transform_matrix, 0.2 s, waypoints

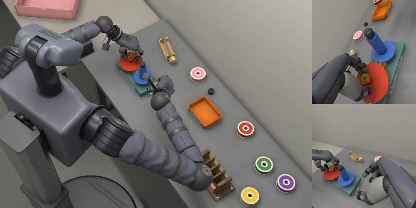R 463 -72 195, 8 66 -74, 99 -12 0, 21, tips 15 22 124, 15 72 125, 6 44 74, -10 40 66, -21 39 60. L 574 149 85, 0 0 -100, -55 83 1, 35, tips 15 -22 124, 24 -72 125, 6 -72 125, -10 -40 63, -21 -39 59. Base. Camera -385 -749 1732, 43 33 -84, 62 -79 0
right matrix: 0.087 0.993 0.080 0.463 0.739 -0.118 0.663 -0.072 0.668 0.001 -0.744 0.195; gripper: 0.021; thumb: 0.015 0.022 0.124; index: 0.015 0.072 0.125; middle: 0.006 0.044 0.074; ring: -0.010 0.040 0.066; little: -0.021 0.039 0.060
left matrix: -0.835 -0.550 -0.002 0.574 -0.550 0.835 0.005 0.149 -0.001 0.005 -1.000 0.085; gripper: 0.035; thumb: 0.015 -0.022 0.124; index: 0.024 -0.072 0.125; middle: 0.006 -0.072 0.125; ring: -0.010 -0.040 0.063; little: -0.021 -0.039 0.059
base: 0.000 0.000 0.000

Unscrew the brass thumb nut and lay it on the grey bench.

right matrix: 0.088 0.993 0.079 0.463 0.739 -0.118 0.663 -0.073 0.668 0.001 -0.744 0.195; thumb: 0.015 0.021 0.124; index: 0.015 0.073 0.125; middle: 0.006 0.044 0.075; little: -0.021 0.039 0.059
left matrix: -0.941 -0.339 0.004 0.577 -0.339 0.941 -0.003 0.142 -0.002 -0.004 -1.000 0.085; ring: -0.010 -0.040 0.065
